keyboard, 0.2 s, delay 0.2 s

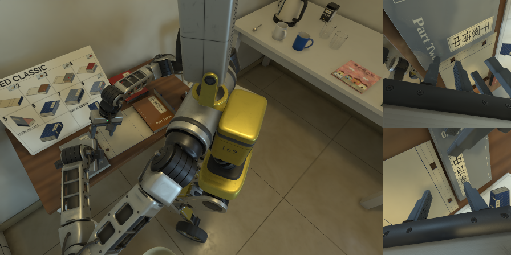R -327 753 479, -38 90 -20, -79 -43 -44, 63. L -324 769 389, -5 88 47, -14 -47 87, 28. Base. Camera 821, 5 82 57, 100 -6 0

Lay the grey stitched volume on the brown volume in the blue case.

R> a17 f2 s2 k8 e10 l5 L> a3 s8 i1 q2 l4
